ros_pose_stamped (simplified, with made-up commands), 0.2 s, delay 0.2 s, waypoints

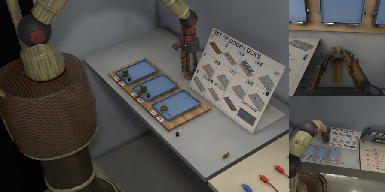R 696 64 860, 0 0 -100, -32 95 0, 51. Base. Camera 86 -1443 1959, 19 77 -61, 95 -31 -10
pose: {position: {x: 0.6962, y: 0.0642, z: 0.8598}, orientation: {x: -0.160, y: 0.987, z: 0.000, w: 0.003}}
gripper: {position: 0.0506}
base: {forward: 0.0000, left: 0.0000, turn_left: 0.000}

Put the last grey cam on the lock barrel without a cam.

pose: {position: {x: 0.6643, y: 0.0602, z: 0.9218}, orientation: {x: -0.230, y: 0.973, z: 0.001, w: 0.001}}
gripper: {position: 0.0418}
base: {forward: 0.0000, left: 0.0001, turn_left: 0.000}
